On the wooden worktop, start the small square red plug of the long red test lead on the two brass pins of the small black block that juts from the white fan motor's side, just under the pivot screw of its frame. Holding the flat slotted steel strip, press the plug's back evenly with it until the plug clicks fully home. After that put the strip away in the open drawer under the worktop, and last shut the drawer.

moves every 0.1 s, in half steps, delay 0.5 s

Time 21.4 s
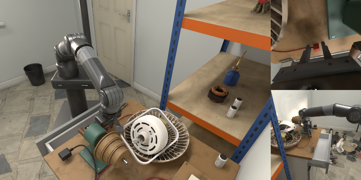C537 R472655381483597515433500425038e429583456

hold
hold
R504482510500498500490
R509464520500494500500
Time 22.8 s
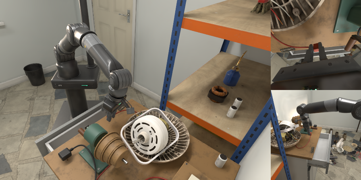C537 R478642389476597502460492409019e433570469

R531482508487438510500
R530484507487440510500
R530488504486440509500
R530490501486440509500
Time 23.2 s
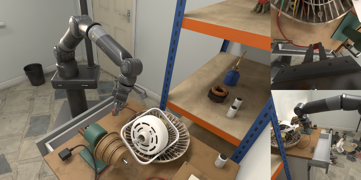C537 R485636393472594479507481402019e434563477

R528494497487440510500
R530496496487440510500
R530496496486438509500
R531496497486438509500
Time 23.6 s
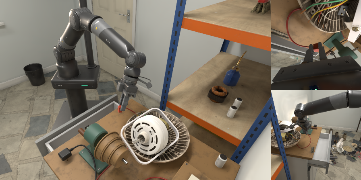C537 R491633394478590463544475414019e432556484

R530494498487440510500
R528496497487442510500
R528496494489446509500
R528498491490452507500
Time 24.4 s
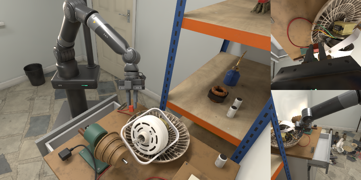C537 R503631393509579440595475482019e424549487

R511504480
hold
hold
hold
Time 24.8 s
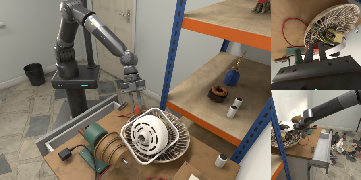C537 R509632389521577440597478505019e423551483

hold
R501498496
R503498492499502501500
R506498489
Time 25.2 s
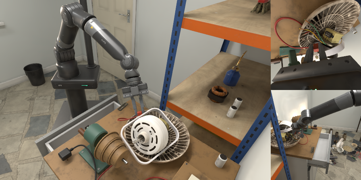C537 R511633385523576440597478509019e424553481

R506498489500502500500
R504498490
R504500490
R504502490
R503504489
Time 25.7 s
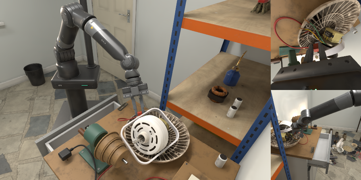C537 R511633384522576439597479508019e425554480

R503504492
R503506494
R504508496
R503508497
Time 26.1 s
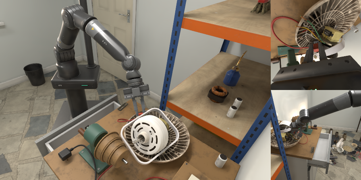C537 R512633382521576439597479507019e426556478

R500506497
R500504497
R500504497
hold
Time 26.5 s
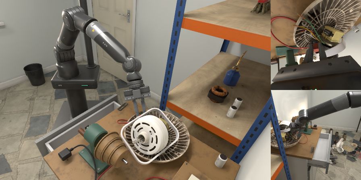C537 R513634380521576439597479507019e426557477

R501502499
R500500500
hold
hold
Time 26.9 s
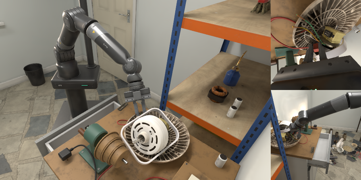C537 R513636380521577439597479507019e427558476

hold
hold
hold
R500500500500500500510
R500500500500500500507
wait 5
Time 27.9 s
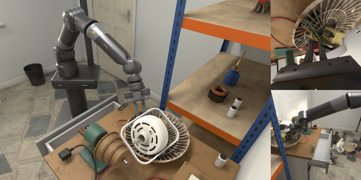C537 R513636380521576439597478507019e427558477

hold
R496492513
R492484525
R489480537
R487484541501502501509
R486484551506506500500
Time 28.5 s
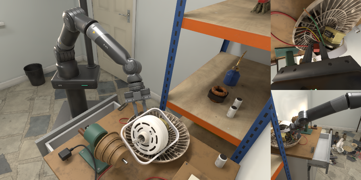C537 R513636380521576439597479507026e427558477

R483486562511508500500
R478492576518514501500
R472498585524518501500
R466510588533526501500
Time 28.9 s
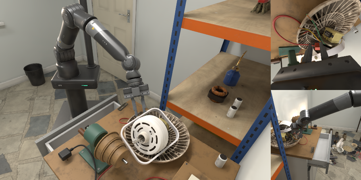C537 R511633386521577439597479507026e425553481

R461522585540532503500
R458534579545536503500
R458538574548536503500
R459542569548536503500
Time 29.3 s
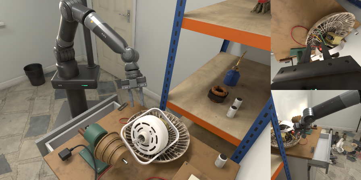C537 R506631403515584448597479493035e421547488

R464544565547536501500
R471548552538530501500
R479554535530524501500
R490552518518514501500
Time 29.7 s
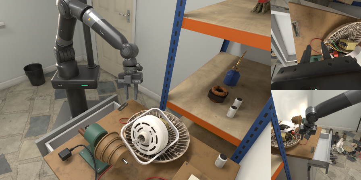C537 R498636417505595470594485468035e417545488

R496542507511508500500
R500524503
hold
hold
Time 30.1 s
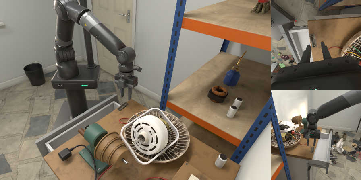C537 R492646428500600495584497447035e416547483

hold
R499502499
R499506499
R499510496
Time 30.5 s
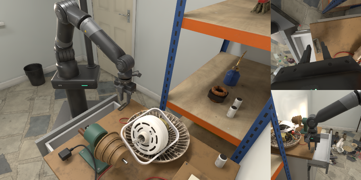C537 R492652429500600500583500444035e417550481

R499512496
R499512496
R499512499
R499512499500502500500
R499512499
R500510500
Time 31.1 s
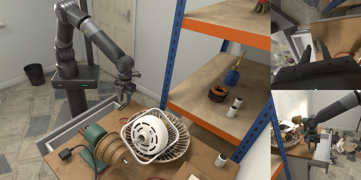C537 R492653428500600500583500444035e418550480

R500506500
R500504500
R500504500
R500504500
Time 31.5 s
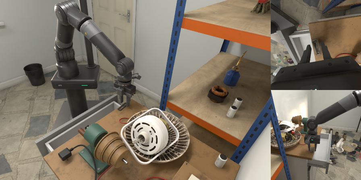C537 R491656428500600500582500443035e418551479

R500504500
hold
R500500500
hold
